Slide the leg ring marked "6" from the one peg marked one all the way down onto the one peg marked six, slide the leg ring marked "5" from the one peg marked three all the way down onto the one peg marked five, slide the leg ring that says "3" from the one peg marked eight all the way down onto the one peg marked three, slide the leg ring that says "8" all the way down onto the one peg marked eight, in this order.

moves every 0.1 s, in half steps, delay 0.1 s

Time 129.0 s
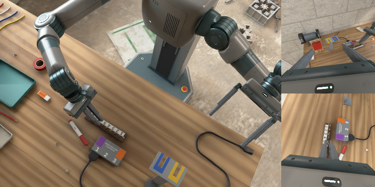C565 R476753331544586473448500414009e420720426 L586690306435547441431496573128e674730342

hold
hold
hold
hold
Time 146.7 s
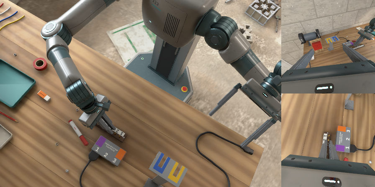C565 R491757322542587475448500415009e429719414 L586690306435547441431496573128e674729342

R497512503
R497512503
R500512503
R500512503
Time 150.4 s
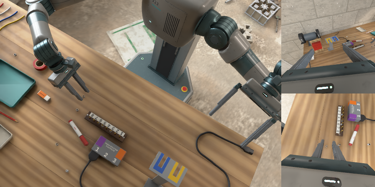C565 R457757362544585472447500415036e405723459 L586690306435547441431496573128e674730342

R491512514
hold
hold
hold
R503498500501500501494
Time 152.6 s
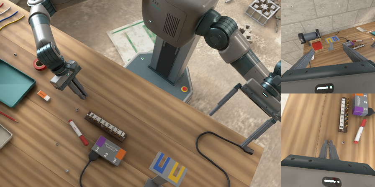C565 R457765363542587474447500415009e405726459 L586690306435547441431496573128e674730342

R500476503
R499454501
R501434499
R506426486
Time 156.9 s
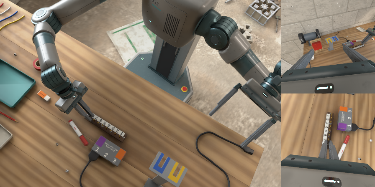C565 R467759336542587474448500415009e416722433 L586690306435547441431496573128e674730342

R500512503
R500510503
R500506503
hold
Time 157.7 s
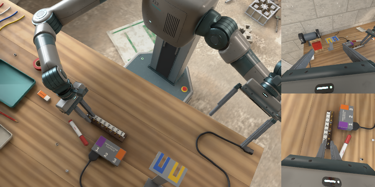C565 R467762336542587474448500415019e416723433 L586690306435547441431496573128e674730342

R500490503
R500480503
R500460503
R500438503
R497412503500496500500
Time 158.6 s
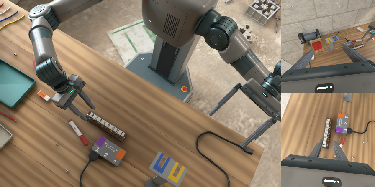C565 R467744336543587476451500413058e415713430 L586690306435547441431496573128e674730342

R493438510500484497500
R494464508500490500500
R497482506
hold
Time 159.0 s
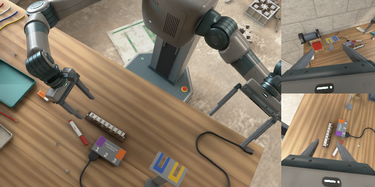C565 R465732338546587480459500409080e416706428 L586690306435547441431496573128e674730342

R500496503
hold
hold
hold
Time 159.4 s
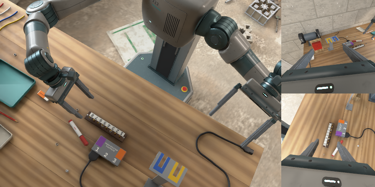C565 R465732338546587480460500408080e416706428 L586690306435547441431496573128e674729342

hold
hold
hold
hold
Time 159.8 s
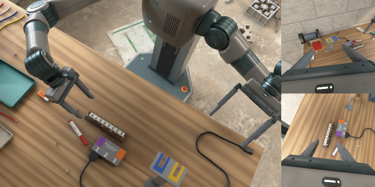C565 R465732338546587480460500409080e416706428 L586690306435547441431496573128e674730342

hold
hold
hold
hold
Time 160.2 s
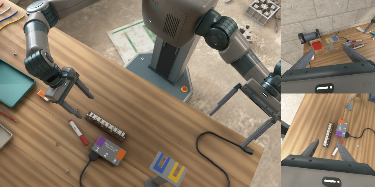C565 R465732338546587480460500409080e416706428 L586690306435547441431496573128e674730342

done
